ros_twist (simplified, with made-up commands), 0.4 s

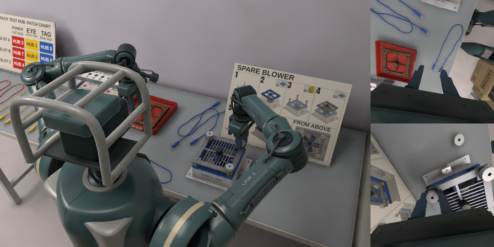R 535 -63 105, 1 1 -100, -100 -1 -1, 28. L 379 279 223, 1 0 -100, -98 -22 -1, 42. Base. Camera -224 -486 968, 56 50 -66, 62 -78 -7

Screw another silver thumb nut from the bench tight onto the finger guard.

right_twist: {linear: {x: 0.000, y: 0.001, z: -0.002}, angular: {x: 0.00, y: -0.02, z: 0.78}}
right_gripper: {position: 0.035}
left_twist: {linear: {x: 0.000, y: 0.000, z: 0.000}, angular: {x: 0.00, y: 0.00, z: 0.00}}
left_gripper: {position: 0.042}
cmd_vel: {linear: {x: 0.000, y: 0.000}, angular: {z: 0.000}}
